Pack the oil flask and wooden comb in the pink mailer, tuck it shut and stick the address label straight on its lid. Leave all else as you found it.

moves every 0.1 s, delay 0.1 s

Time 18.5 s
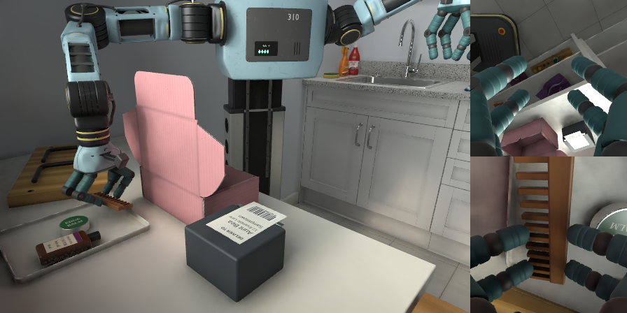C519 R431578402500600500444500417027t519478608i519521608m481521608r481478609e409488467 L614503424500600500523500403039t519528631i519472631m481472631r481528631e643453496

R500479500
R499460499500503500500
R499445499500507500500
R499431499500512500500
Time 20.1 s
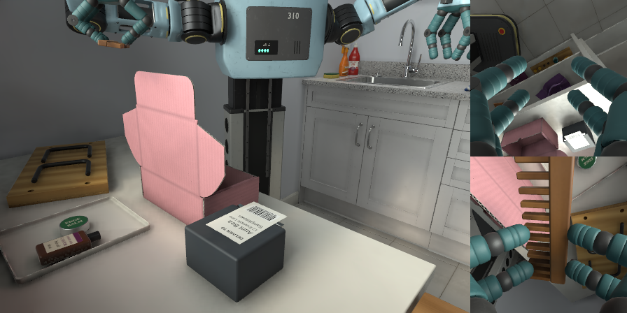C519 R452499409500600499400500495027t519478608i519522609m481522609r481479608e411478464 L614503424500600500523500403039t519528631i519472631m481472631r481528631e643452495

R573497535501535500500e513484480
R573507533501535500500
R571519530500536499500
R562536522499535500500
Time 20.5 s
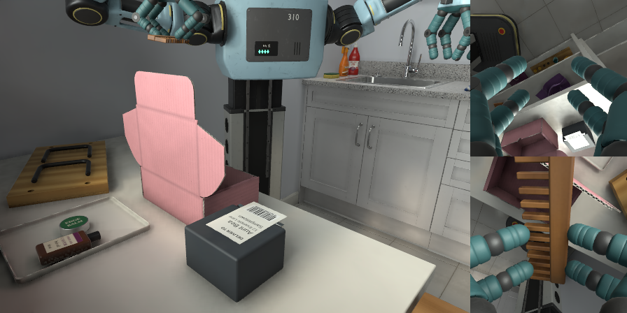C519 R476500419499600499407499536027t519478608i519522609m481522609r481479608e416472457 L614503424500600500523500403039t519528631i519472631m481472631r481528631e643453495

R550552512498532500500
R532566500498526500500
R517573491498520500500e508512487
R506576486497515500500
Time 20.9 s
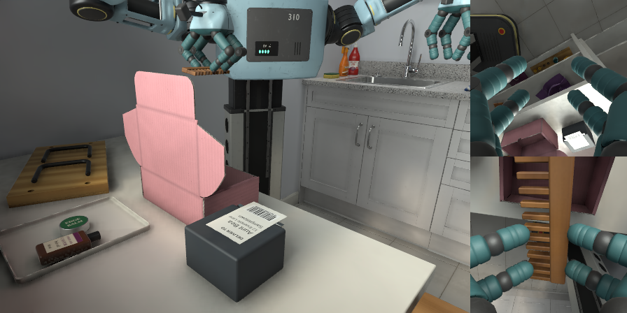C519 R489520420497600497423499564027t519478608i519522609m481522609r481479608e420474450 L614503424500600500523500403039t519528631i519472631m481472631r481528631e643453496

R501576486497511501500
R498573488498507501500
R497568491498504500500
R496555494
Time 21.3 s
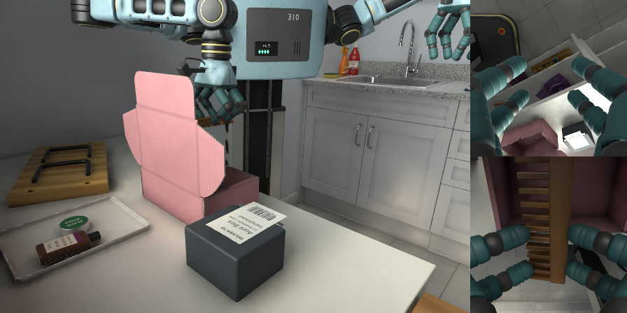C519 R489542415495600496430499572027t519478608i519522609m481522609r481479608e422478447 L614503424500600500523500403039t519528631i519472631m481472631r481528631e643453496

R497540497
R498523500
hold
R500503501
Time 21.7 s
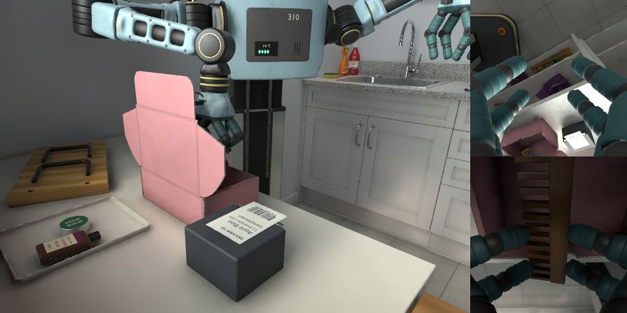C519 R488555414495600495431500572027t519478608i519522609m481522609r481479608e422483446 L614503424500600500523500403039t519528631i519472631m481472631r481528631e643453496

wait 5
R499500501
hold
hold
hold
R499506501499500498500
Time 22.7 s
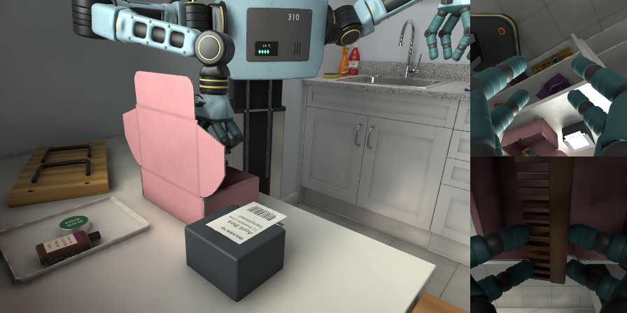C519 R488556414495600495431501572027t519478608i519522609m481522609r481479608e422483446 L614503424500600500523500403039t519528631i519472631m481472631r481528631e643453496

R499514502497500496500
R498528502494500492500e490507509
R498538502492499490500
R499547501492499490500
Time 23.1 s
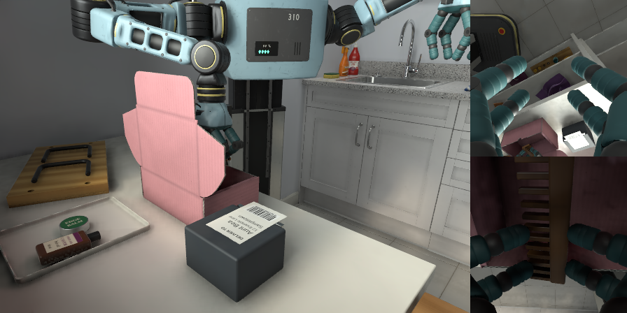C519 R488562414501600491431507572027t519478608i519522609m481522609r481479608e421485448 L614503424500600500523500403039t519528631i519472631m481472631r481528631e643453496

R501550500494499492500
R502545499496500495500i500497498m500496498r500504498
R502537500
R501527500498500498500
